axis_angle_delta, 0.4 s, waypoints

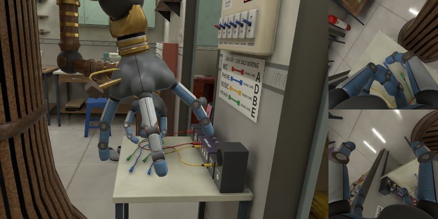R 398 -459 1048, 25 0 -97, 1 100 0, 195, tips 0 -110 179, 109 0 179, 0 109 179, -109 0 179. L 379 -113 899, -19 -47 -86, -98 19 11, 32, tips 0 22 169, -27 0 110, 0 -30 177, 15 0 140. Base. Camera 356 -945 1248, 11 96 -26, 99 -10 4

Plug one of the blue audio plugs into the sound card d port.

right position: 0.1 0.0 0.0; thumb: 0.0 0.0 0.0; index: 0.0 0.0 0.0; middle: 0.0 0.0 0.0; ring: 0.0 0.0 0.0
left position: 0.1 0.1 0.0; rotation: 0.36 -0.06 -0.93 0.5; gripper: 4.2; thumb: 0.0 -0.1 -0.7; index: 4.7 0.0 5.4; middle: 0.0 -1.0 -0.5; ring: -4.9 0.0 3.3
base: 0.0 0.0 0.0
